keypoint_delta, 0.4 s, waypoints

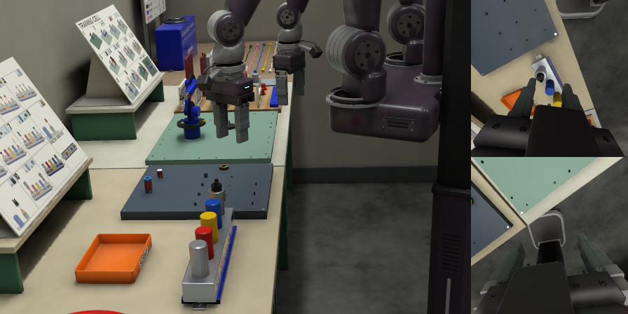R 128 493 1788, 0 100 0, 51 0 86, 94. L -32 441 1326, 0 100 0, 73 0 -68, 47. Base. Camera 648, -2 35 94, 100 6 0

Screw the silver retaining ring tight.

R499500500 L500498500503500501503501501 B500500500
